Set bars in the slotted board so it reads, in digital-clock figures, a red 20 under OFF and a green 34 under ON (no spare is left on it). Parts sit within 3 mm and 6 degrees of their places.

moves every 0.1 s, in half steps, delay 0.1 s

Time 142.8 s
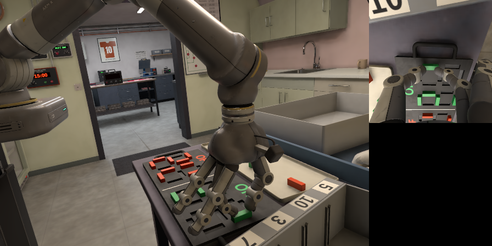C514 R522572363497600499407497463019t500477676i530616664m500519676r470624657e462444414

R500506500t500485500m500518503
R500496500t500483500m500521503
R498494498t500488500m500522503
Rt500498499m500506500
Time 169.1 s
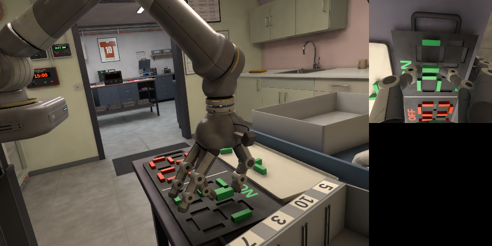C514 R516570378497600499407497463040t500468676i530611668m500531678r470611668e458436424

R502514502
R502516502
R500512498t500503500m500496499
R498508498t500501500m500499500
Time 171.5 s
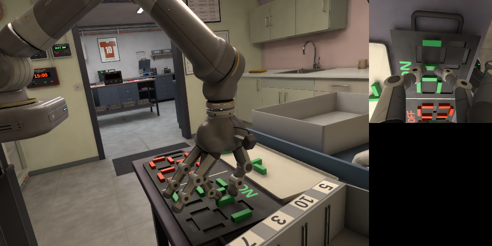C514 R516571378497600499407497462017t500478675i530625657m500518677r470624657e459438424

R498516502t500497501m500505503
Rt500492501m500510503
R498506502t500483501m500520503
R498496500t500481500m500523502e495492495
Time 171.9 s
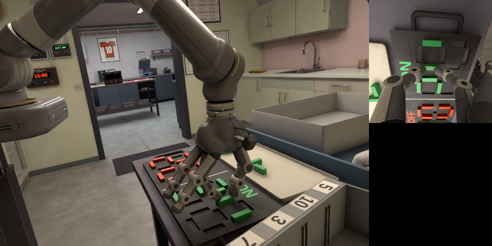C514 R516572378497600498407497462021t500475676i530625657m500519677r470624657e459438424

R498494498t500490500m500523502e494492493
Rt500499500m500505500
R500498502t500503500m500495500
Rm500492499
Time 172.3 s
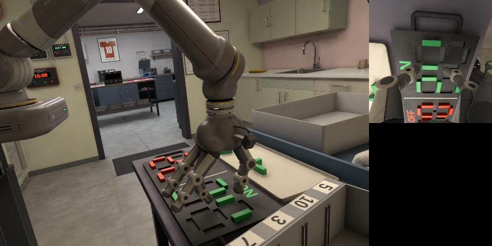C514 R516571378497600499407497462054t500463676i530625657m500540679r470624657e458437423

hold
hold
R500488500
R503478503t500505500m500496500
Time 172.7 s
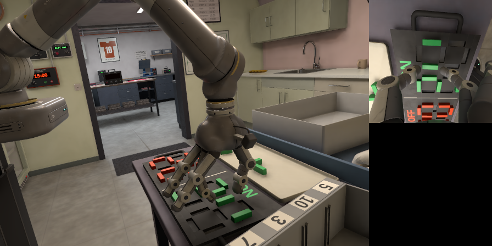C514 R516571379497600499407497462046t500464676i530625657m500533678r470624657e458437424

R519476522t500513500m500488500
R537482545t500513500m500488500
R551490565500498500500t500505500m500497500
R559496573t500505498i500498502m500494498r500498502
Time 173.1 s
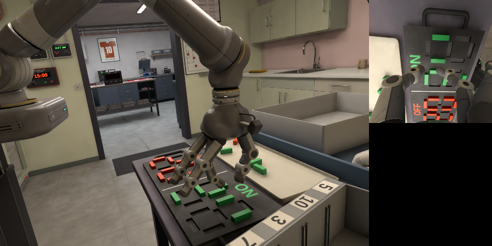C514 R522566385497600499408497462025t500475676i530625657m500523678r470624657e458436427

R564498576500498500500t500504500i500500501m500497500r500501500
R564500576500498500500t500503499i500499501m500496499r500500501
R564502576500496500500t500506499i500495504m500493498r500495505
R561504573t500501500i500500499m500498500r500499500
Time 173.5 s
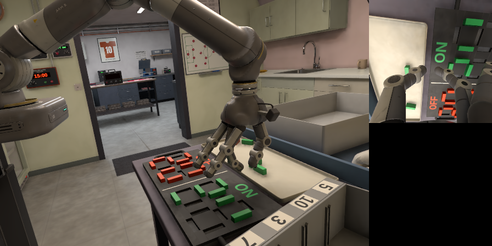C514 R536565402497600498408496460018t500478675i530623659m500520677r470625657e461442435

R553508564t500502500i500503497m500498500r500501499
R540512551500498498500t500499501i500507494m500502502r500504496
R523516530t500502500i500505495m500498500r500504497
R511516512t500499501i500505496m500501501r500505496
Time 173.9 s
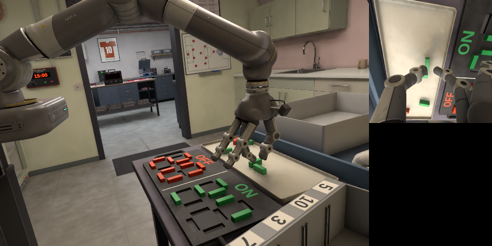C514 R546567415497600498409496459015t500480676i530621661m500518678r470621661e464452441

R505512503t500499500i500504496
R502506500502500500500r500502498
Ri500505496
Ri500503497
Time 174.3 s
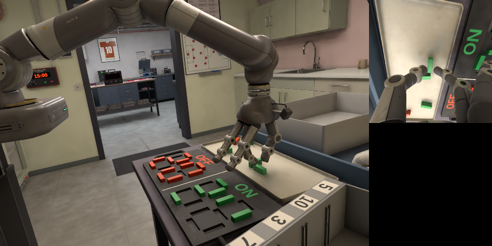C514 R547570416497600498409496459015t500480676i530621660m500518678r470623658e465454441

Ri500503497
Ri500501499
R498504500
R500518500
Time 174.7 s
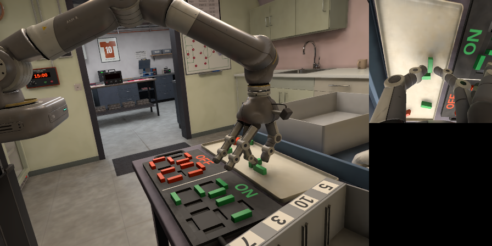C514 R547570416497600499409497459016t500479676i530625657m500518678r470623659e465454441

R500532500500502500500
R500528500
R500514500t500504500m500496500r500502498
Rm500495500
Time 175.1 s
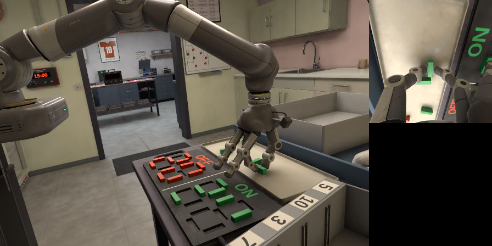C514 R547575416497600499409496460015t500479676i530625657m500518678r470623659e467457440

Rt500504500m500495500
R500498500t500501500m500498499
Rt500503499i500496503m500494498r500501499
Ri500493506m500494497r500497502
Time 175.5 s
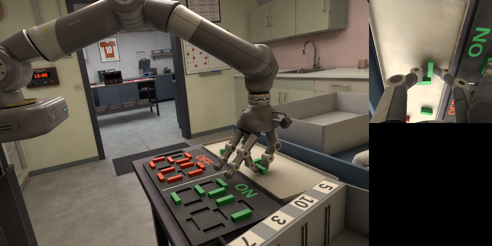C514 R547575416497600499409497460011t500482676i530625657m500515678r470622660e467457440

Rt500504498i500493506m500493497r500495504
R500498500i500492506m500494498r500496503
R500488500i500492506
R497474497t500504499i500493505m500495499
